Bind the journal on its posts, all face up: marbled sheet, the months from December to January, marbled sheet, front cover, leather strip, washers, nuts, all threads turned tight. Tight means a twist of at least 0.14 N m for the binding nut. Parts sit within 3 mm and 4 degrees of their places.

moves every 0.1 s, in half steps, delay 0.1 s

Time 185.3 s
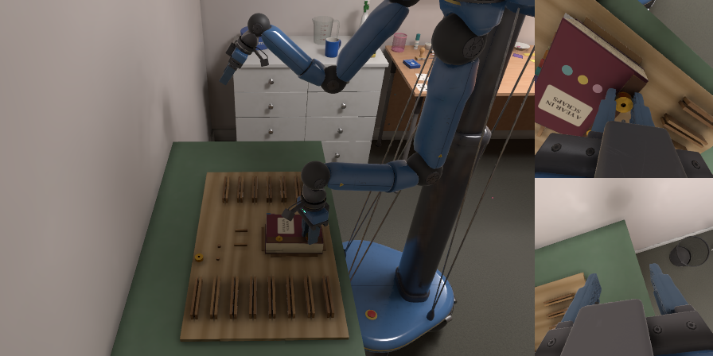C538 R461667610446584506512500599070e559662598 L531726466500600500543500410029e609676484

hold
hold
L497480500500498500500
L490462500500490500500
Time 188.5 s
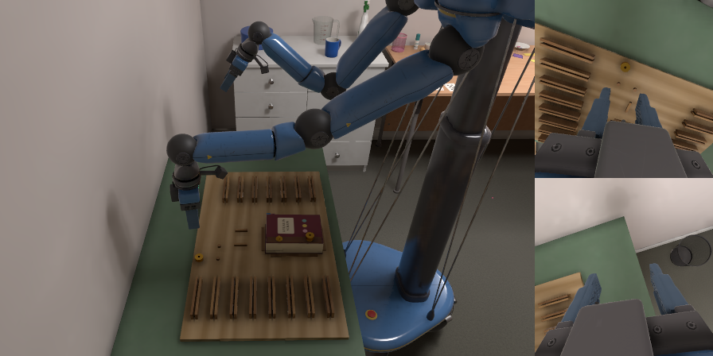C538 R462675610446584506512500599070e559669598 L450701457500600500482500598038e529635470

R500544500e503542500 L498544499e500540500
R503542500e501542498 L500542500e500542500
R503540500e500542500 L500542500e503544500
R500540500e498542499 L500540500e503546500
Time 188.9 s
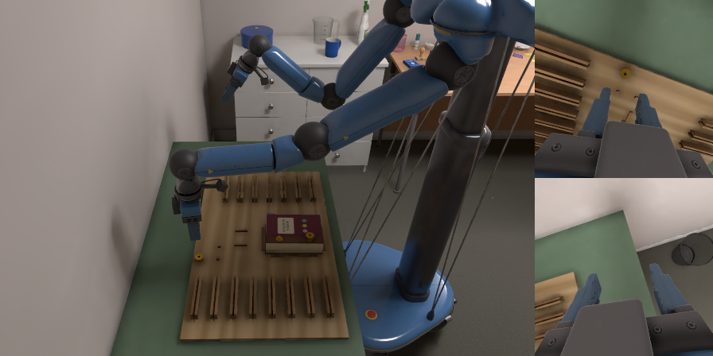C538 R462686610446584506512500599070e560679598 L450712457500600500482500598038e529644470

R500540500e498542499 L500540500e503546500
R500542500e500542500 L500542500e503546500
R500544500e500542500 L500544500e503544500
R500544500e500542500 L500544500e500544500
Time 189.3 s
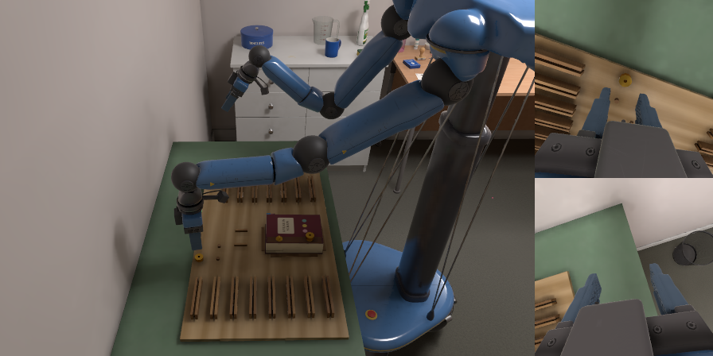C538 R462695610446584506512500599070e560689598 L450721457500600500482500598038e529654470

R500542500e500542500 L500542500e503546500
R500534500e496540499 L500534500e503548500
R502522501e494530501 L500522500e503540500
L500508500
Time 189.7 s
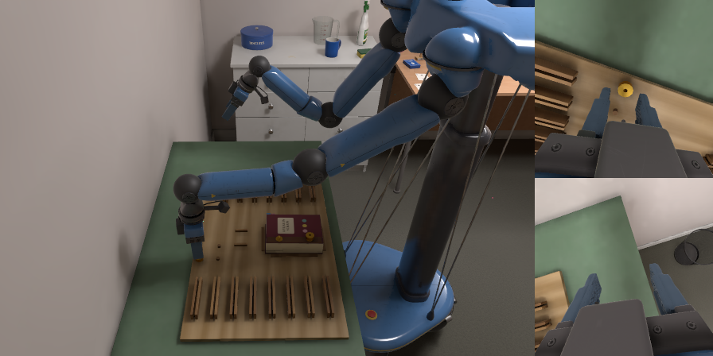C538 R461704610446584506512500599070e559698598 L450730457500600500482500598038e529664470

hold
hold
hold
hold
